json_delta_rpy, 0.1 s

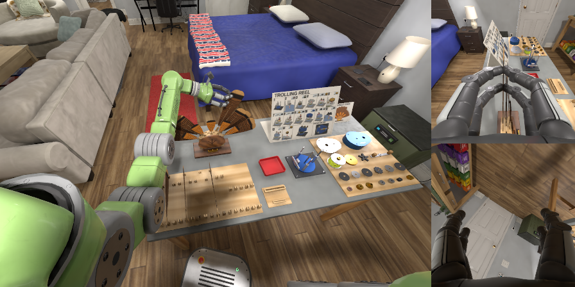R 180 -760 276, 11 -63 -77, 63 64 -44, 126, tips 18 -74 147, 18 74 147, -18 74 147, -18 -74 147. L 736 88 335, 34 -84 -41, -93 -37 -2, 0, tips 19 5 145, 18 -6 145, -18 -5 146, -18 6 145. Base. Head 12 52. Camera 107 14 803, 60 13 -79, 21 -98 0

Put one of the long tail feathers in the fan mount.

{"left": {"rotation": {"roll": -0.2, "pitch": 0.0, "yaw": -0.2}}}
